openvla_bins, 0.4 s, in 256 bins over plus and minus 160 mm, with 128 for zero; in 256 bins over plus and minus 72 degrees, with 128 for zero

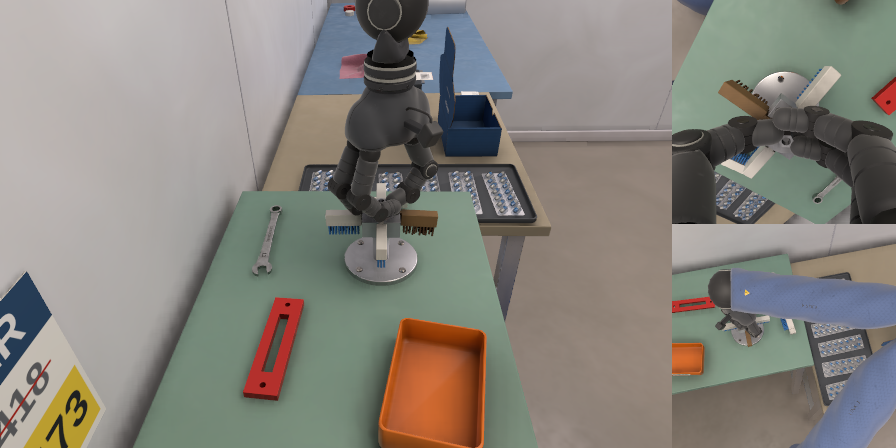R 70 -19 663, 4 81 59, -87 32 -37, 0, tips 0 -12 158, 15 -1 155, -15 17 160. Base. Camera 1360, -5 -80 -59

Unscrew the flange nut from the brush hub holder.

130 125 131 125 70 86 0 128 129 128 128 126 128 128 126 127 128 128 128
